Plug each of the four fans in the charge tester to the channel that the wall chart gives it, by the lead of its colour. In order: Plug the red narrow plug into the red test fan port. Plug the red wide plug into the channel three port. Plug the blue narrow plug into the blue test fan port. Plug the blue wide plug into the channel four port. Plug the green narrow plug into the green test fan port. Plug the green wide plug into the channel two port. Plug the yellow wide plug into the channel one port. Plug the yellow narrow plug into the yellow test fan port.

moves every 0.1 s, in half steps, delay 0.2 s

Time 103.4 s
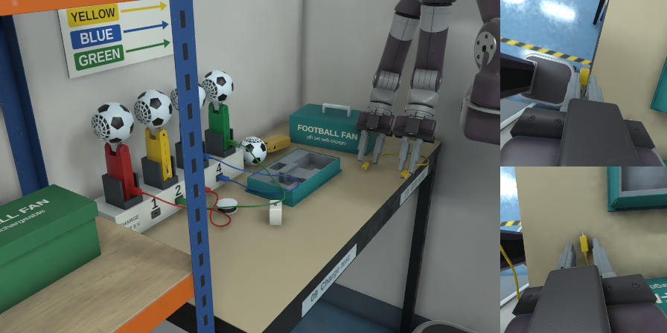C524 R579640552475587457414500551032e614523569 L592629516474587457414500552015e609511530

R501504498
hold
hold
R501502498
R501504498
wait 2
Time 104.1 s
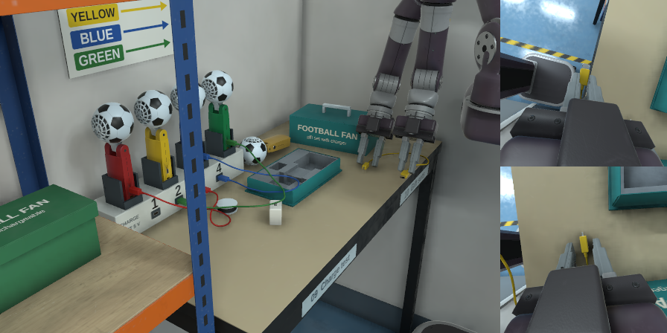C524 R579641552475587457414500551032e614525569 L592629516474587457414500552015e609511530

R501500498500500500468
R501498498
hold
R500498500
R501498498
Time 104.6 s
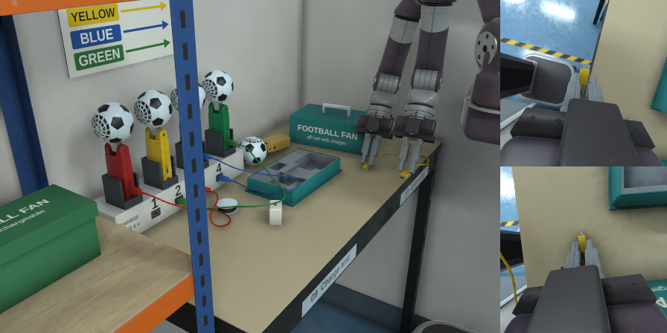C524 R579641552475587456414501551011e613525569 L592629516474587457414500552015e609511530

hold
hold
hold
R501480498 L496482498499504502500
R501462498 L488464497497510501500
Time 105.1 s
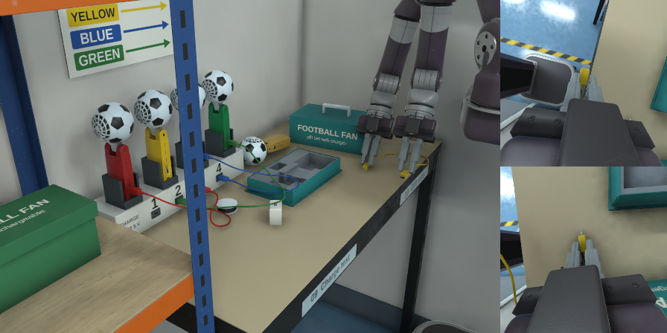C524 R579641552475587457414500551011e614525569 L592629516474587457414500552015e609511530

R501442498 L480448495497516503500
R501428498499502502500 L472436494496522505500
R498416499496512505500 L465428495493528506500
R496412498491522505500 L456424495492534507500
R493412501488532508500 L447424496491540509500
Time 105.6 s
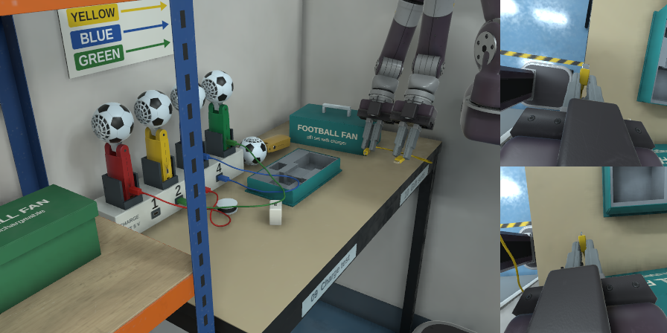C524 R579628552473586457415499552011e617514568 L587617515467585459422500563015e609502525

R488412501483540512500 L442426498491544509500
R486414502482546516500e564452481 L436430500492550512500e500474471
R485414504483550519500e542476486 L431434502493554515500e496460441
R486418507487552518500e568460465 L431434502494554513500e501482454
R485422509491554516500e576464453 L431436502496554514500
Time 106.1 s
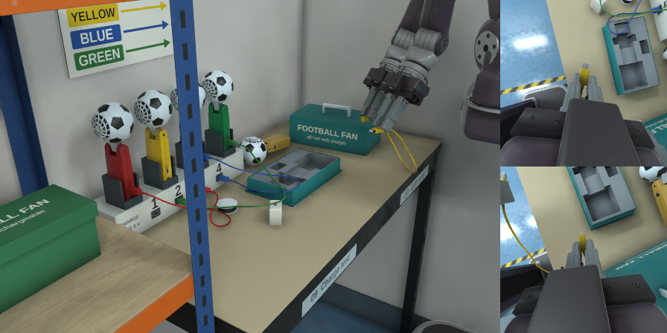C524 R575605553450577461438500579011e630498564 L572598515447579471453500588015e608488513

R485430509494556513500e563466454 L433440503499556513500
R486442511497556507500e541464457 L435448503500556511500
R487450514499556502500e533468460 L437454504500554511500
R489458515498556499500e527472464 L440462506502554510500e492480435
R492464514499554497500e519478469 L446468504503552508500e489486447
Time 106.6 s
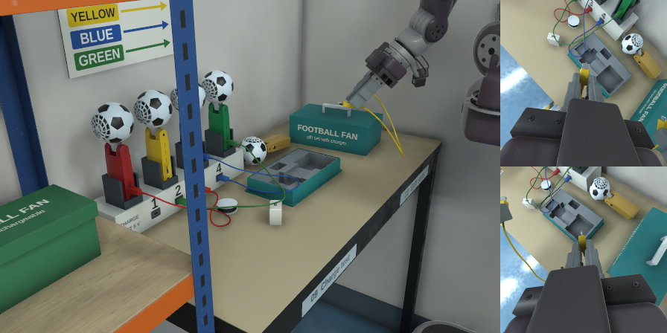C524 R571586557428569492489500599011e647486552 L552582516431572504505500600015e606477490

R491466509497550497500e503476475 L453472503501550507500e490492454
R492470507497546497500e499486487 L455476502501546507500e488494464
R493472510497544497500e500496489 L460478502502544505500e479492473
R496478509497538497500e502500490 L469484501501536503500e478494481
R499484506499528497500 L478488501502526501500
